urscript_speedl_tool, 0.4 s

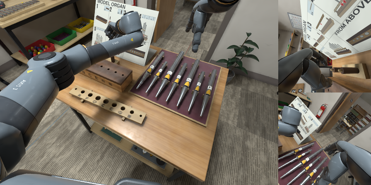R 176 236 414, 0 100 0, 14 0 99, 96, tips 17 -13 122, 29 106 124, 6 107 125, -18 107 121. L -158 402 660, -63 77 -2, 17 12 -98, 24, tips 17 -18 124, 26 -74 125, 6 -44 75, -13 -40 67. Base. Head 8 52. Camera 559, 0 79 62, 100 0 0

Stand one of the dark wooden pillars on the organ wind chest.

speedl(in_tool([0.000, 0.000, 0.000, 0.00, 0.00, 0.00]), a=5) # right
rq_move(0) # right
set_thumb([0.000, 0.000, 0.000]) # right
set_index([0.000, 0.000, 0.000]) # right
set_middle([0.000, 0.000, 0.000]) # right
set_ring([0.000, 0.000, 0.000]) # right
speedl(in_tool([0.051, 0.001, 0.066, 0.00, -0.02, 0.00]), a=5) # left
rq_move(191) # left
set_thumb([0.000, 0.000, 0.000]) # left
set_index([0.000, 0.000, 0.000]) # left
set_middle([0.000, 0.000, 0.000]) # left
set_ring([0.000, 0.000, 0.000]) # left
set_base([0.000, 0.000, 0.000])
set_head([0.00, 0.00])
